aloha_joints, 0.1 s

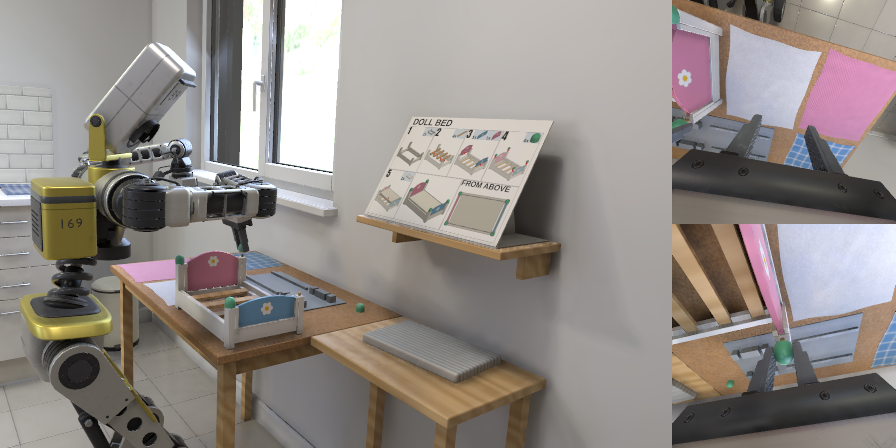R joints 89 -6 -87 78 -106 91 -97, 450 112 167, 26 0 -97, 0 100 0, 24. L joints 109 79 -92 124 -81 99 -133, 348 320 242, 9 0 -100, -1 100 0, 60. Torso joints 366. Base. Camera -316 -1362 547, 60 78 -18, 80 -60 6
[1.910, 1.378, -1.602, 2.167, -1.408, 1.721, -2.329, 0.55, 1.556, -0.104, -1.526, 1.357, -1.856, 1.583, -1.692, 0.22, 0.366, 0.000, 0.000, 0.000]

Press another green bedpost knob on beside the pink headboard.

[1.910, 1.378, -1.602, 2.168, -1.408, 1.721, -2.329, 0.55, 1.548, -0.103, -1.533, 1.358, -1.862, 1.575, -1.690, 0.00, 0.366, 0.000, 0.000, 0.000]
